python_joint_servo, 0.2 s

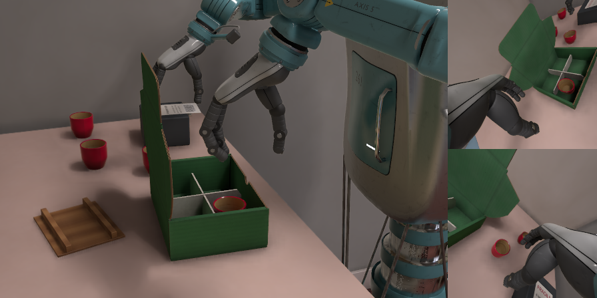R joints 84 57 -74 128 52 -80 63, 490 -206 152, 0 0 -100, 99 11 0, 75, tips 15 1 124, 21 91 126, 4 92 126. L joints 113 68 -89 133 81 -77 49, 425 232 219, -14 4 -99, -94 30 14, 63, tips 15 -8 124, 21 -86 125, 4 -86 125. Torso joints 258. Base. Camera 584 942 525, -16 -91 -39, -99 17 0
right.servo_j([1.464, 1.000, -1.283, 2.231, 0.911, -1.401, 1.100])
right.gripper.move(0.075)
right.move_thumb(0.015, 0.001, 0.124)
right.move_index(0.021, 0.091, 0.126)
right.move_middle(0.004, 0.092, 0.126)
left.servo_j([1.971, 1.184, -1.548, 2.313, 1.421, -1.346, 0.859])
left.gripper.move(0.063)
left.move_thumb(0.015, -0.008, 0.124)
left.move_index(0.021, -0.086, 0.125)
left.move_middle(0.004, -0.086, 0.125)
torso.move(0.258)
base.move(0.000, 0.000, 0.000)

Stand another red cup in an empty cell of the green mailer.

right.servo_j([1.464, 0.999, -1.283, 2.234, 0.909, -1.403, 1.103])
right.move_index(0.021, 0.092, 0.126)
left.servo_j([1.971, 1.186, -1.547, 2.313, 1.422, -1.347, 0.858])
left.move_thumb(0.015, -0.007, 0.124)
left.move_index(0.021, -0.085, 0.125)
base.move(0.009, -0.015, 0.059)
